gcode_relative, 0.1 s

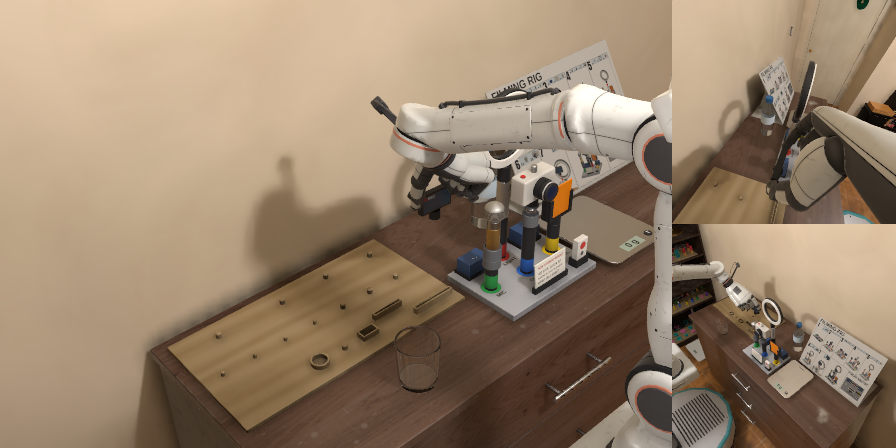R 624 -86 1045, 42 -4 -91, -6 -100 1, 41, tips 21 25 176, 22 111 178, 9 64 89, -14 61 79, -31 60 72. Base. Camera -320 829 1862, 67 -49 -55, -62 -78 -7

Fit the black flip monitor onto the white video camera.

G91 G1 X-14.2 Y-13.1 Z13.7 A0.0 B0.0 C0.0 S26.1
